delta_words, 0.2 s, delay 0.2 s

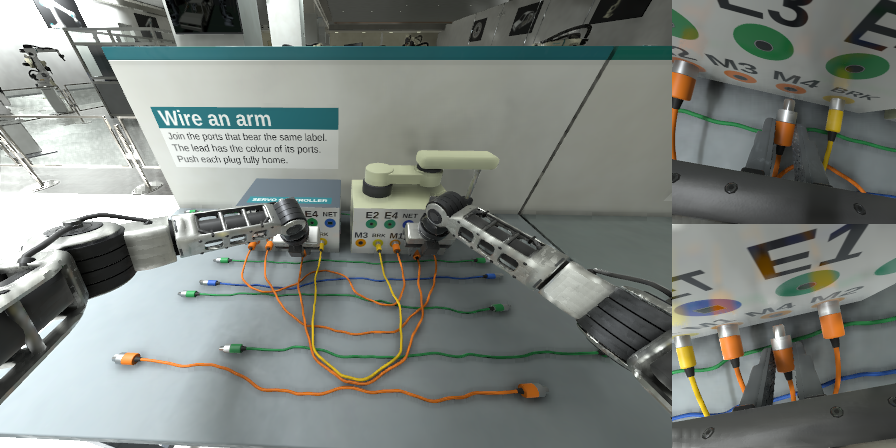R 232 444 473, 1 93 37, 100 0 -3, 20. L -95 446 480, 1 88 47, 100 0 -3, 19. Base. Head 3 36. Camera 499, 0 59 81, 100 0 0

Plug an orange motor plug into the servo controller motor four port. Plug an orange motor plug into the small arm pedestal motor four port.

R away 2 tipaway 0 close 20 L left 1 away 2 tipaway 0 close 19
